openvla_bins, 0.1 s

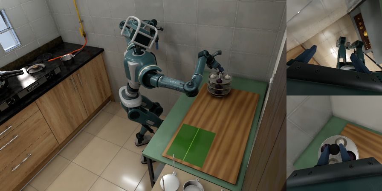R 584 -203 1623, 77 39 51, 22 58 -78, 32. L 110 -463 2001, 12 78 61, 27 57 -78, 110. Base. Camera 1143, -12 -78 -61

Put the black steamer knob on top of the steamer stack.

129 130 129 128 128 128 64 128 128 128 128 128 128 255 128 128 128
